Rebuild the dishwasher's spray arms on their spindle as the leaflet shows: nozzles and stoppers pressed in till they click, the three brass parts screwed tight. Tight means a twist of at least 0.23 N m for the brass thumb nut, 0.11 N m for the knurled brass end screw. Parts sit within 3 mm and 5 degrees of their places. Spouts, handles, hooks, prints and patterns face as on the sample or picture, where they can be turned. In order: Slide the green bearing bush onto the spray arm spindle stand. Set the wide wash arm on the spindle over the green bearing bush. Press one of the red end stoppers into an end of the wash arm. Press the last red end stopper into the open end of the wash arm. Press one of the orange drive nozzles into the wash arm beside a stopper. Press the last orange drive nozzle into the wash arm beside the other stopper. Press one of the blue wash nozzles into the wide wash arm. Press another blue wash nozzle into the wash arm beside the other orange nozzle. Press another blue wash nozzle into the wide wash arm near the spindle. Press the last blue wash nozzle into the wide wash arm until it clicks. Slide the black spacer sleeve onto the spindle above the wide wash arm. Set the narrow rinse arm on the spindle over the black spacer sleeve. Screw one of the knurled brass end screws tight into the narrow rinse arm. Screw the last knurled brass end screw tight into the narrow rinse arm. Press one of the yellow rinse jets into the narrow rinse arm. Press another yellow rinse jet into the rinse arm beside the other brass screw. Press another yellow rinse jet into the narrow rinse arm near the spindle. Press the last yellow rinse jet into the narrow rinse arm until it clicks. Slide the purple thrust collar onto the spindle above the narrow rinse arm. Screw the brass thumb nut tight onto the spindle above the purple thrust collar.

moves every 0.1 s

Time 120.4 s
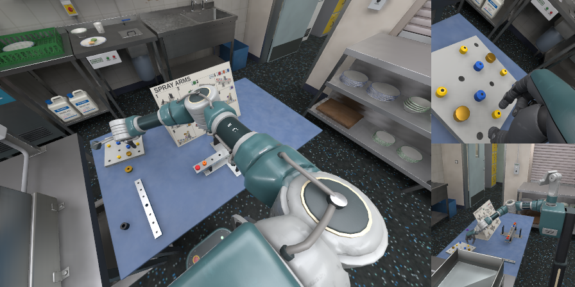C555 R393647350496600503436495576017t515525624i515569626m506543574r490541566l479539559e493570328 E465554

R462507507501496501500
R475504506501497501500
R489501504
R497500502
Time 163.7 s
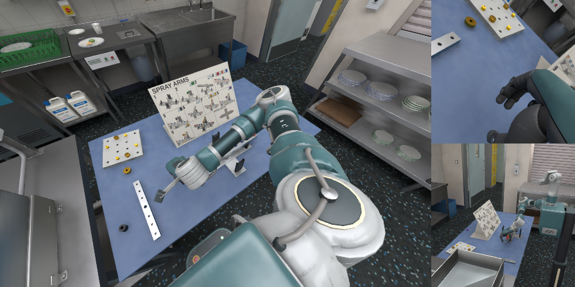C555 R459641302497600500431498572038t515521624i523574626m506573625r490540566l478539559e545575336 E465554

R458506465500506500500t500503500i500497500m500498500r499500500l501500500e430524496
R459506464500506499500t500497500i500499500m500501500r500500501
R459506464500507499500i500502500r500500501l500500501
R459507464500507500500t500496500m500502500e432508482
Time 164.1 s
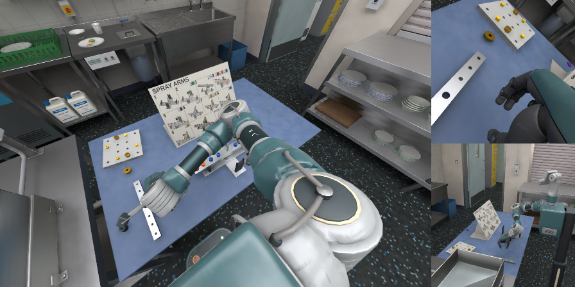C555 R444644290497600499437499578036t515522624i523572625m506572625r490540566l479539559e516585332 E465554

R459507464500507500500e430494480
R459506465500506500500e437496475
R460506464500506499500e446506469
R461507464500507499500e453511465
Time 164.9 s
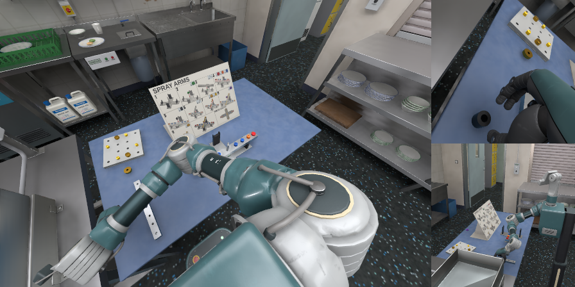C555 R414649263499600499453500588038t515521624i523573625m506573625r490540566l479539559e478596306 E465554

R491502492
hold
R501500499
hold
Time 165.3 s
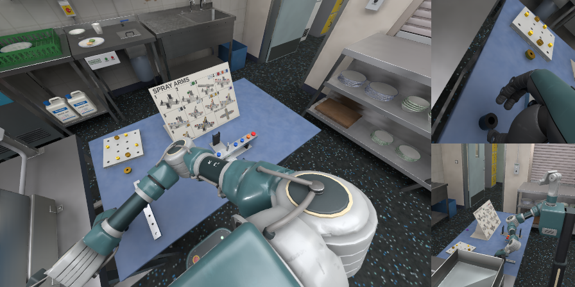C555 R411650261499600499454500589038t515521624i523573625m506573625r490540566l479539559e476597303 E465554

hold
hold
R501500500
hold
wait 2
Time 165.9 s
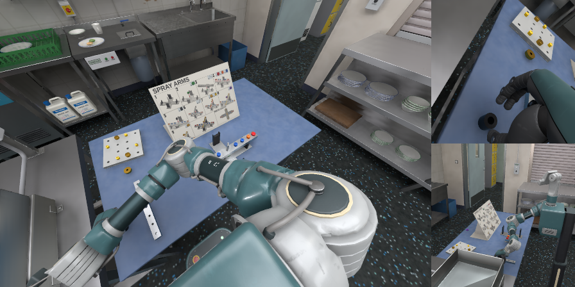C555 R411650261499600499454500589038t515521624i523573625m506573625r490540566l479539559e476597303 E465554

R501507499e506509499
R501514500500500501500e510517495
R502517500e509516495
R501515499t500503500i500498500m500498500e506510497
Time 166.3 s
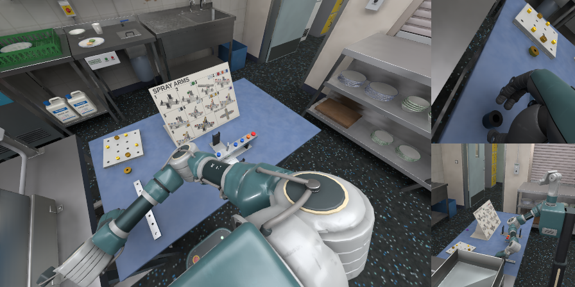C555 R411655261498600499454500589037t515521624i523573625m506573625r490540566l479539559e479601301 E465554

R501511499t500505500i500496500m500495500
R500505499t500505500i500496500
R500501500500500500500t500504500i500496500m500495500
Rt500504500i500496500m500495500
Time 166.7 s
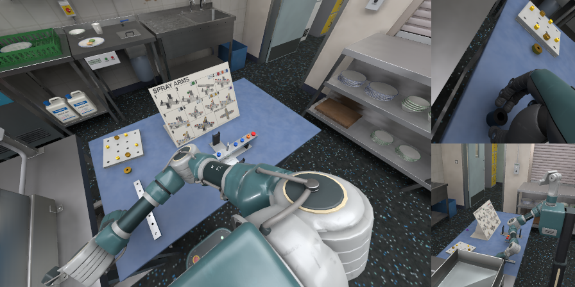C555 R411657261498600499454500589027t515526624i523568625m506567625r490540566l479539559e480603301 E465554

Ri500496500m500495500
Rt500504500i500496500m500495500
Rt500504500i500496500m500495500
Rt500504500i500496500m500495500
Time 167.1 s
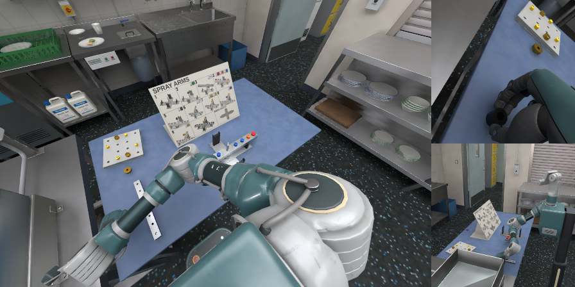C555 R411657261498600499454500589019t515529625i524564625m506562626r490540566l479539559e480603301 E465554

Rt500499500i500498500m500501500
Rt500504499m500498499
Rt501510497i500498499m500497498r500500497l500501498
R501496499t501513496i499496498m500494497l501500497
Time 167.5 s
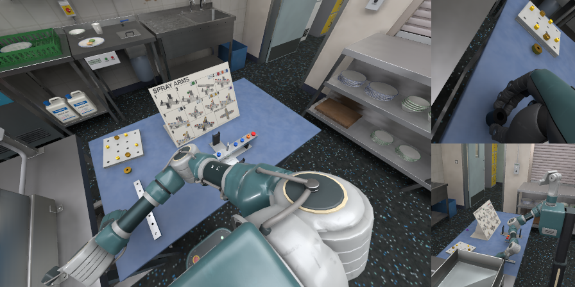C555 R411657261498600499454500589017t516530624i524563625m507561625r490540564l479540558e480603301 E465554

R501491499t501511497r500500497l501500497
R500485499i499494498m499494498r500500497l501501498
R502482500r500500497l501500498
R510482507r500500497l500500498
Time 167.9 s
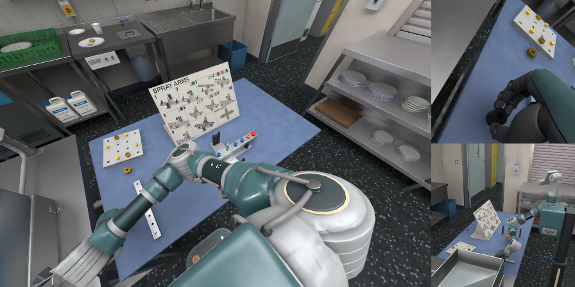C555 R412651261498600499454500589016t516531624i524563625m506561625r490540561l479540555e479601302 E465554

R519484517i499494499r500500497l500500498
R529485526
R536486531r500501497l500501498e524473540
R539487535e523457544
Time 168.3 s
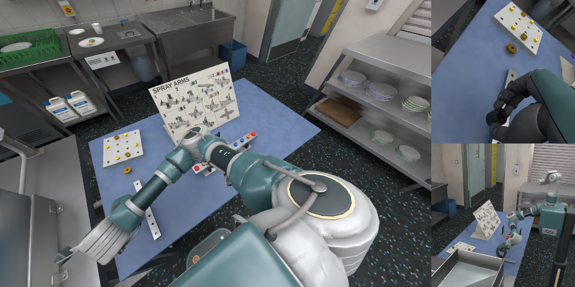C555 R422646271498600499454500589016t516531624i523563625m506560625r490540558l479540553e487595314 E465554

R539488535e524451542
R540489534t500511497r499501499l500501499e533462536
R540489534e543474531
R541489534e550482526
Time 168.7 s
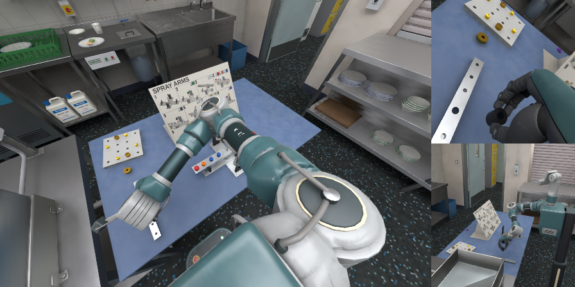C555 R441641288498600499454500589016t515531624i523563625m506561625r490541557l478542552e500579329 E465554

R540489534r500502499
R540489533
R540489532
R540489532
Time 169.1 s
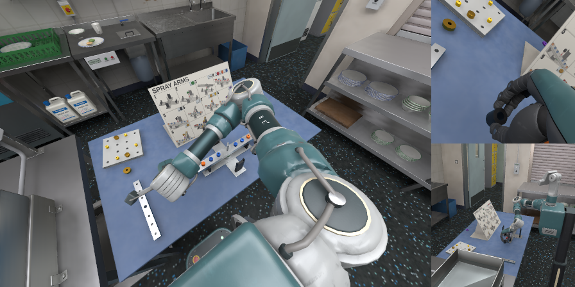C555 R455636300498600499454500589016t515531624i523563625m506561625r490543556l478542551e523571337 E465554

R540489532
R541488531
R541488531
R541488531
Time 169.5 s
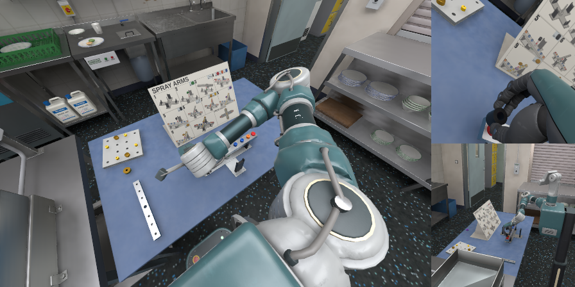C555 R474631316498600499453500588016t515531624i523563625m506561625r490543556l478542551e551562337 E465554

R541488530
R542488530
R542488529
R542487529
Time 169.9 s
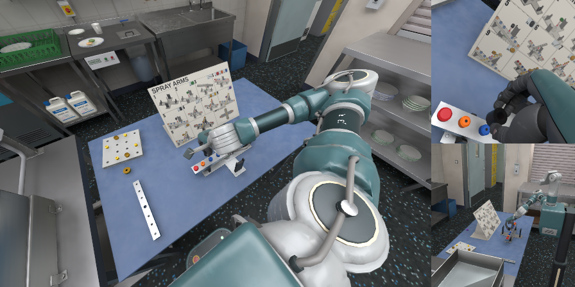C555 R491626329498600499453500588016t515531624i523563625m506561625r490543556l478542551e580557324 E465554

R542487528
R542488526
R539490523
R531492517
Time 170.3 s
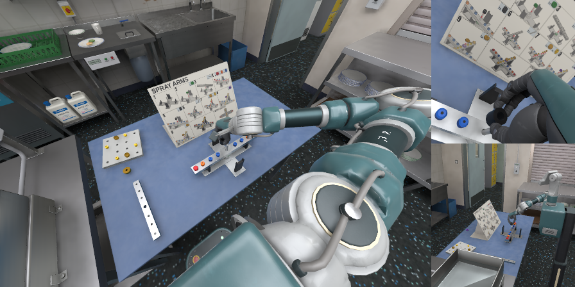C555 R508622340499600500453500588016t515531624i523563625m506561625r490543556l478542551e599556306 E465554

R521494511
R510497504
R503499501
hold
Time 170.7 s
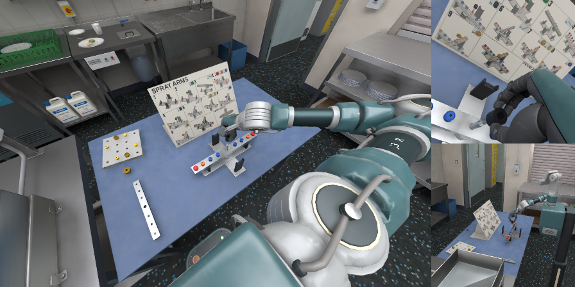C555 R512621342499600500453500588016t515531624i523563625m506561625r490543556l478542551e603556300 E465554

hold
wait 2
R499499498t499510497i499494498m500495498l500500499
R498499498
hold
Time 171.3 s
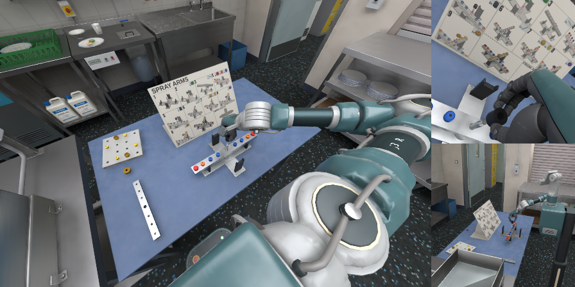C555 R512621342499600500453500588016t515531624i523563625m506561625r490543556l478542551e603556300 E465554

R499500498
hold
hold
R500507498501500501500t502511497
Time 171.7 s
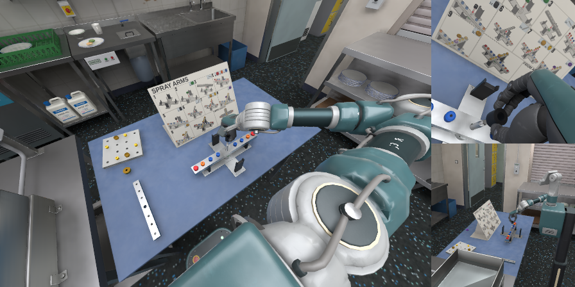C555 R512621342499600500453499588016t514530624i523562625m506561625r490543556l478542551e603556300 E465554

R500514498
R500517499
R499515499501500500500
R499513498
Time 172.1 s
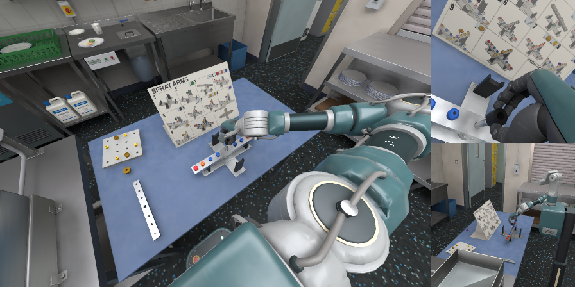C555 R511628342498600501453498588016t515530624i523562625m506561625r490543556l478542551e602556301 E465554

R500512498
R500513499
R500515499
R499519498
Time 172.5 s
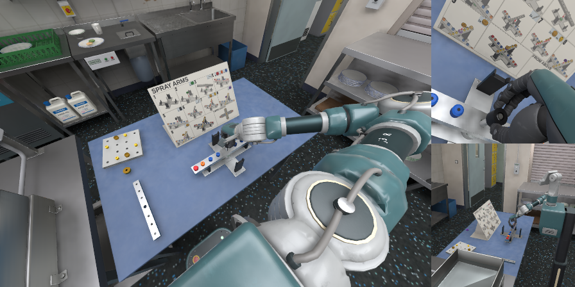C555 R512633342498600501453498588016t515530624i523562625m506561625r490543556l478542551e601556303 E465554

R499523498
R499522498
R499517498t501508498i499495499m500497499
R500509498t500503500i500498500m500499500
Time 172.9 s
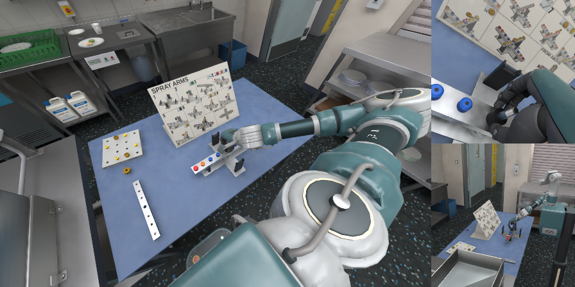C555 R511642342498600501454498589016t515530624i523563625m506561625r490543556l478542551e598557307 E465554

R500503499t500499500i500501500m500501500
Rt500499500i500501500m500501500
Rt500498500i500502500m500502500
Rt500498500i500503500m500502500
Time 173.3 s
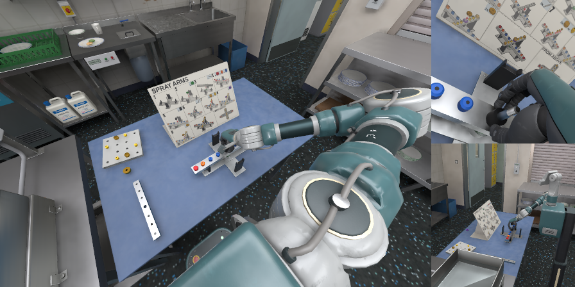C555 R511642342498600501453498589021t514528624i523565626m506563626r490543556l478542551e598557307 E465554

Rt500494500i500506500m500507500r500499501l500499501
Rt500496500m500507500r500499502l501497503
Rr500498506l500499504
R499498498t501499500r500499504l501499503
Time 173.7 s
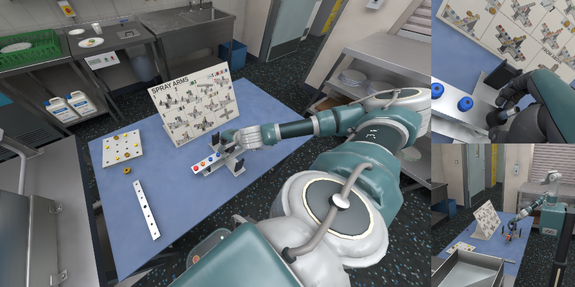C555 R511642342498600501454498589031t514524624i523570626m506570626r490541560l478540554e598557307 E465554

R499492498r500497504l501500505
R499483498r500499505
R500471499l500500504
R497464498500501500500t500497500i500503500m500503500r500501503l500500502
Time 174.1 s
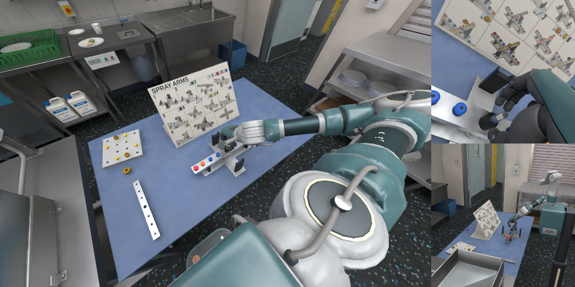C555 R512634342498600501454498589032t515523624i523570626m506570626r490540565l478539559e600556304 E465554

R482472492500507500500t500496500i500504500m500504500
R465485486500514500500e468499540
R454498482500518500500e446498558
R452505479500520499500
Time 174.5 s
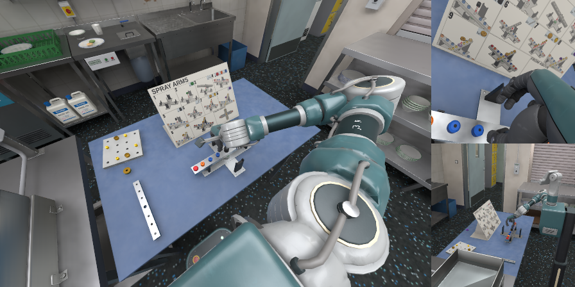C555 R500629337497600501469498595039t515520624i523574626m506574626r490540566l478539559e588556317 E465554

R454509475500520499500
R456510471500520500500
R459511469500519500500
R459512469500519500500
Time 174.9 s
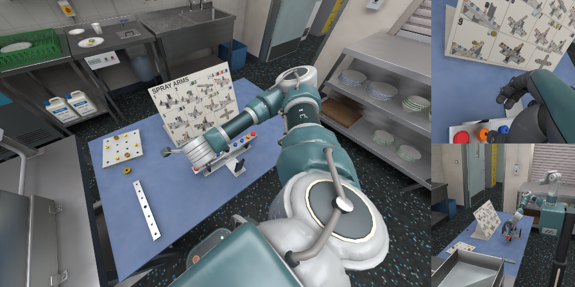C555 R480634325498600501500499600040t515520624i523574626m506574626r490540566l478539559e555561336 E465554

R460513468499520500500e419518511
R460513467499520500500e417506504
R460512467500519500500e418497497
R461512467500519500500e422495489
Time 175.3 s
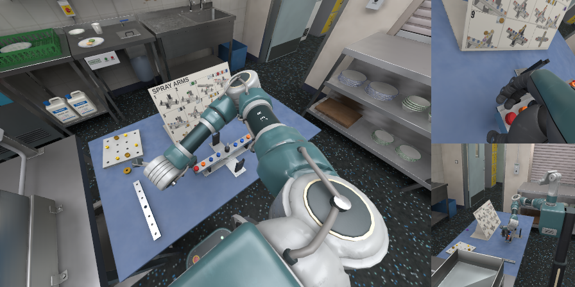C555 R464640312499600501528500596040t515520624i523574626m506574626r490540566l478539559e520565338 E465554

R462512467500520500500e427492483
R462512467500520500500e435498478
R462512467500520501500e446510475
R463513466499519501500e452513472
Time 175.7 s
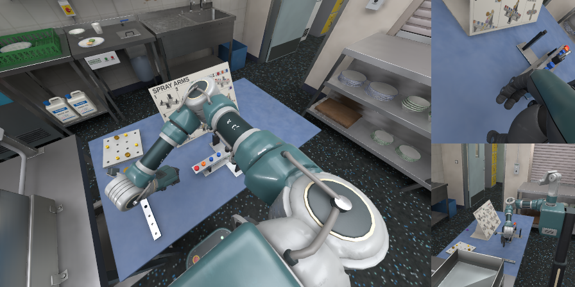C555 R449645298499600501554500584040t515520624i523574626m506574626r490540566l478539559e493565329 E465554

R463512466499519501500e457515470
R462512466500519500500e466531468
R463512467500518500500e477547467
R466511471499517500500e481544466
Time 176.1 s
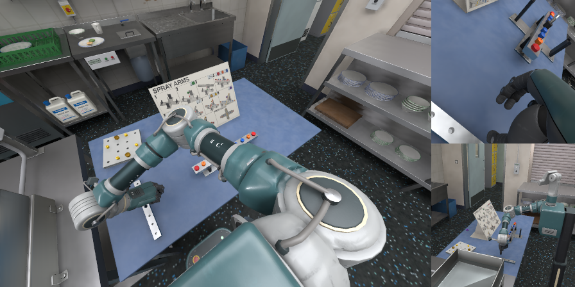C555 R434650285499600500575500566040t515520624i523574626m506574626r490540566l478539559e478578316 E465554

R474508478500514501500e483525472
R481504485500510501500e486510480
R490502492
R497500498
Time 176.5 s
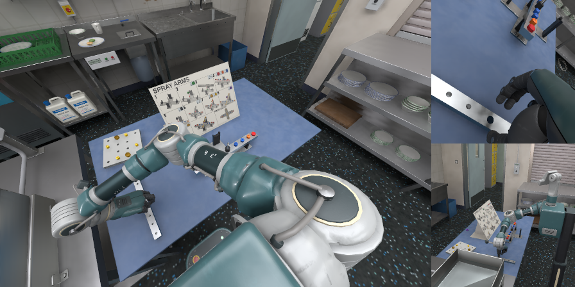C555 R427652280499600500582501557040t515520624i523574626m506574626r490540566l478539559e473585307 E465554

hold
hold
hold
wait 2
R501500500
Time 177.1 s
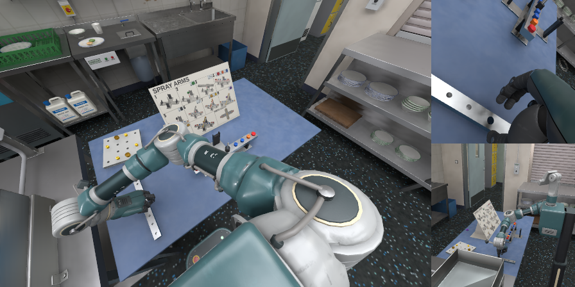C555 R427651280499600500582501557040t515520624i523574626m506574626r490540566l478539559e473585307 E465554

hold
hold
hold
R501507498
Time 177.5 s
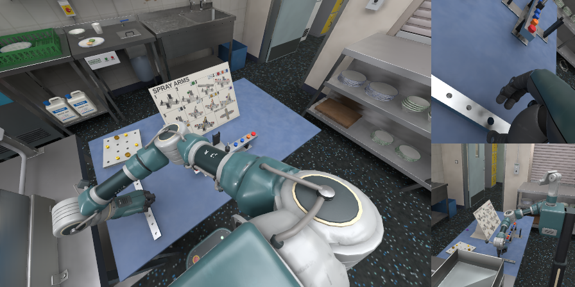C555 R427652280499600500582501557040t515520624i523574626m506574626r490540566l478539559e473585307 E465554

R502514498e502513495
R502518498e504519493
R501516499t500503500i500497500m500497500e502515493
R500510499t500506500i500495500m500494500e501507496
